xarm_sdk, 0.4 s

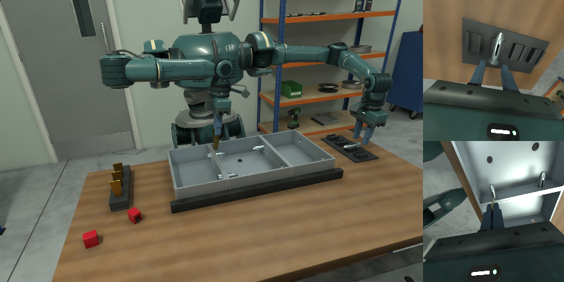R 323 -54 131, 1 -11 -99, 100 0 1, 2. L 407 463 51, -9 -1 -100, -100 0 9, 35. Base. Camera 1100 -258 489, -87 20 -44, 25 97 -5
right.set_servo_cartesian([322.6, -54.1, 131.2, 179.2, 6.4, 89.7])
right.set_gripper_position(14)
left.set_servo_cartesian([407.4, 463.3, 51.2, 174.8, -0.3, -90.1])
left.set_gripper_position(267)
base.move(0.0, 0.0, 0.0)

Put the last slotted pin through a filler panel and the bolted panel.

right.set_servo_cartesian([322.6, -52.6, 120.9, 179.1, 6.4, 89.5])
right.set_gripper_position(0)
left.set_servo_cartesian([406.1, 465.1, 28.8, 173.9, -0.4, -90.4])
left.set_gripper_position(254)
base.move(-0.1, 0.1, 0.0)
